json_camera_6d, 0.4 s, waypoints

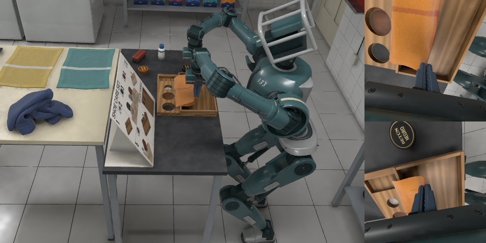R 54 -252 1881, -5 74 67, 100 1 6, 2. L 65 -126 1742, -6 74 67, 100 1 7, 2. Base. Camera 1162, 6 -74 -67
{"right": {"position": [0.054, -0.252, 1.881], "rotation": [-0.035, -0.668, 0.744, 0.998, 0.011, 0.057], "gripper": 0.002}, "left": {"position": [0.065, -0.126, 1.742], "rotation": [-0.045, -0.676, 0.735, 0.997, 0.013, 0.072], "gripper": 0.002}, "base": [0.000, 0.000, 0.000]}

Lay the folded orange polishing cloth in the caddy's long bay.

{"right": {"position": [0.096, -0.220, 1.913], "rotation": [-0.036, -0.667, 0.744, 0.999, 0.007, 0.054], "gripper": 0.000}, "left": {"position": [0.108, -0.094, 1.776], "rotation": [-0.041, -0.677, 0.735, 0.998, 0.012, 0.067], "gripper": 0.000}, "base": [0.000, 0.000, 0.000]}
